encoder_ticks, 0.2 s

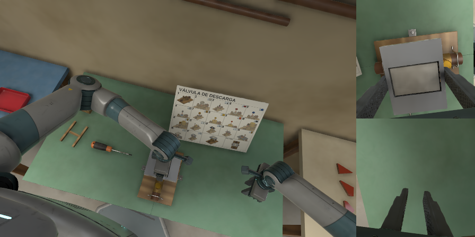R joints 85 72 -121 119 69 -60 -30, 427 -434 148, 0 0 -100, 99 -12 0, 31. L joints 60 7 -95 113 59 -94 25, 378 -75 150, 0 0 -100, -99 -16 0, 106. Torso joints 924. Base. Camera 165 -131 1037, 45 8 -89, 36 -93 10
3015,2868,667,3398,2831,1367,1707,31,2730,2126,971,3333,2719,975,2336,106,924,0,0,2048

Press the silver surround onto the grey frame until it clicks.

3015,2868,667,3398,2831,1367,1707,31,2730,2128,971,3331,2719,977,2333,96,924,0,0,2048
